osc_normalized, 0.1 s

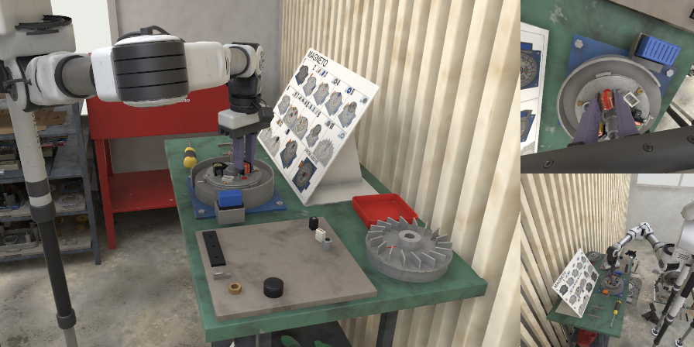R 612 95 82, 0 0 -100, -71 -70 0, 21. Base. Camera 636 -888 519, 1 90 -43, 100 0 2

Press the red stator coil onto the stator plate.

[0.001, 0.000, -0.014, 0.000, 0.000, 0.000, 1.00, 0.000, 0.000, 0.000]
